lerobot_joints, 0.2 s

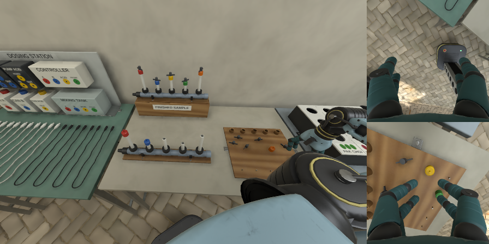R joints 88 139 -102 105 -91 77 -24, 114 -625 888, 1 1 -100, -98 19 -1, 36, tips 18 -26 131, 19 26 131, -19 27 131, -19 -26 131. L joints 123 95 -99 126 -77 111 -56, 327 375 1068, 0 0 -100, 0 -100 0, 112, tips 19 66 131, 19 -66 131, -19 -66 131, -19 66 131. Torso joints 688. Base. Head -29 47. Camera 120 -40 1388, 60 -33 -73, -49 -87 0
{"right_j1.pos": 88.3, "right_j2.pos": 138.9, "right_j3.pos": -101.6, "right_j4.pos": 104.6, "right_j5.pos": -91.0, "right_j6.pos": 77.1, "right_j7.pos": -23.7, "right_grip.pos": 32, "right_thumb_x.pos": 18.2, "right_thumb_y.pos": -26.3, "right_thumb_z.pos": 131.3, "right_index_x.pos": 18.6, "right_index_y.pos": 26.2, "right_index_z.pos": 131.1, "right_middle_x.pos": -18.6, "right_middle_y.pos": 26.7, "right_middle_z.pos": 131.0, "right_ring_x.pos": -18.6, "right_ring_y.pos": -26.1, "right_ring_z.pos": 131.4, "left_j1.pos": 123.1, "left_j2.pos": 94.5, "left_j3.pos": -99.1, "left_j4.pos": 126.3, "left_j5.pos": -77.3, "left_j6.pos": 110.7, "left_j7.pos": -55.7, "left_grip.pos": 100, "left_thumb_x.pos": 18.6, "left_thumb_y.pos": 66.1, "left_thumb_z.pos": 131.0, "left_index_x.pos": 18.6, "left_index_y.pos": -66.1, "left_index_z.pos": 131.1, "left_middle_x.pos": -18.6, "left_middle_y.pos": -66.1, "left_middle_z.pos": 131.0, "left_ring_x.pos": -18.6, "left_ring_y.pos": 66.1, "left_ring_z.pos": 131.0, "t1.pos": 687.6, "forward.pos": 0.0, "left.pos": 0.0, "turn_left.pos": 0.0, "pan.pos": -29.4, "tilt.pos": 46.9}

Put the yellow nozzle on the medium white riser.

{"right_j1.pos": 88.3, "right_j2.pos": 138.6, "right_j3.pos": -103.6, "right_j4.pos": 103.2, "right_j5.pos": -92.1, "right_j6.pos": 75.0, "right_j7.pos": -23.9, "right_grip.pos": 33, "right_thumb_x.pos": 18.2, "right_thumb_y.pos": -26.4, "right_thumb_z.pos": 131.3, "right_index_x.pos": 18.6, "right_index_y.pos": 27.0, "right_index_z.pos": 131.0, "right_middle_x.pos": -18.6, "right_middle_y.pos": 26.8, "right_middle_z.pos": 130.9, "right_ring_x.pos": -18.6, "right_ring_y.pos": -26.1, "right_ring_z.pos": 131.3, "left_j1.pos": 123.2, "left_j2.pos": 94.3, "left_j3.pos": -98.7, "left_j4.pos": 126.0, "left_j5.pos": -77.0, "left_j6.pos": 111.1, "left_j7.pos": -55.7, "left_grip.pos": 100, "left_thumb_x.pos": 18.6, "left_thumb_y.pos": 66.1, "left_thumb_z.pos": 131.0, "left_index_x.pos": 18.6, "left_index_y.pos": -66.1, "left_index_z.pos": 131.1, "left_middle_x.pos": -18.6, "left_middle_y.pos": -66.1, "left_middle_z.pos": 131.0, "left_ring_x.pos": -18.6, "left_ring_y.pos": 66.1, "left_ring_z.pos": 131.0, "t1.pos": 685.2, "forward.pos": -0.1, "left.pos": -0.1, "turn_left.pos": 0.0, "pan.pos": -29.3, "tilt.pos": 46.9}
